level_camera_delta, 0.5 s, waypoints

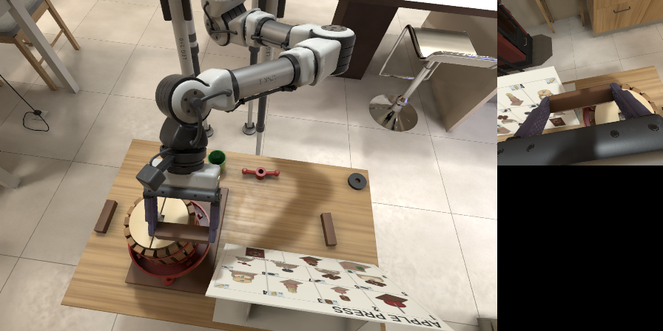R -95 455 130, -6 77 -64, -100 0 10, 93. Base. Camera 1504, 4 86 50, 100 -4 0

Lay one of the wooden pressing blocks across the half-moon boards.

R429535518500504500490 B500500500
